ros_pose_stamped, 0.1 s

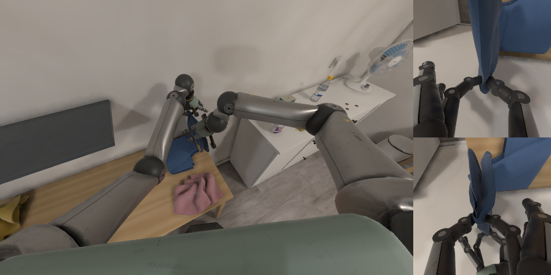R 593 -33 233, 55 20 -81, -34 94 0, 4, tips 0 -18 144, 23 78 145, 0 4 143, -23 87 141. L 720 19 237, 30 -3 -95, -31 94 -13, 1, tips 0 14 143, 23 -88 141, 0 -5 145, -23 -78 145. Base. Head -6 52. Camera 131 -9 769, 61 -6 -79, -10 -99 0
right_pose: {position: {x: 0.5930, y: -0.0330, z: 0.2325}, orientation: {x: -0.164, y: 0.937, z: 0.053, w: 0.305}}
right_gripper: {position: 0.0042}
right_thumb: {thumb_x: 0.0000, thumb_y: -0.0176, thumb_z: 0.1439}
right_index: {index_x: 0.0230, index_y: 0.0776, index_z: 0.1450}
right_middle: {middle_x: 0.0000, middle_y: 0.0042, middle_z: 0.1433}
right_ring: {ring_x: -0.0230, ring_y: 0.0868, ring_z: 0.1414}
left_pose: {position: {x: 0.7205, y: 0.0186, z: 0.2367}, orientation: {x: -0.165, y: 0.975, z: -0.041, w: 0.145}}
left_gripper: {position: 0.0013}
left_thumb: {thumb_x: 0.0000, thumb_y: 0.0143, thumb_z: 0.1431}
left_index: {index_x: 0.0230, index_y: -0.0876, index_z: 0.1409}
left_middle: {middle_x: 0.0000, middle_y: -0.0047, middle_z: 0.1446}
left_ring: {ring_x: -0.0230, ring_y: -0.0779, ring_z: 0.1450}
base: {forward: 0.0000, left: 0.0000, turn_left: 0.000}
head: {pan: -0.105, tilt: 0.908}

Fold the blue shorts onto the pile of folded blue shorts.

right_pose: {position: {x: 0.5985, y: -0.0506, z: 0.2325}, orientation: {x: -0.163, y: 0.937, z: 0.052, w: 0.305}}
right_gripper: {position: 0.0000}
right_thumb: {thumb_x: 0.0000, thumb_y: 0.0062, thumb_z: 0.1318}
right_index: {index_x: 0.0230, index_y: 0.0773, index_z: 0.1452}
right_middle: {middle_x: 0.0000, middle_y: -0.0255, middle_z: 0.1234}
right_ring: {ring_x: -0.0230, ring_y: 0.0868, ring_z: 0.1415}
left_pose: {position: {x: 0.7272, y: 0.0008, z: 0.2377}, orientation: {x: -0.165, y: 0.974, z: -0.041, w: 0.147}}
left_gripper: {position: 0.0005}
left_thumb: {thumb_x: 0.0000, thumb_y: -0.0073, thumb_z: 0.1320}
left_index: {index_x: 0.0230, index_y: -0.0882, index_z: 0.1405}
left_middle: {middle_x: 0.0000, middle_y: 0.0269, middle_z: 0.1228}
left_ring: {ring_x: -0.0230, ring_y: -0.0787, ring_z: 0.1446}
base: {forward: -0.0002, left: 0.0002, turn_left: 0.000}
head: {pan: -0.103, tilt: 0.906}
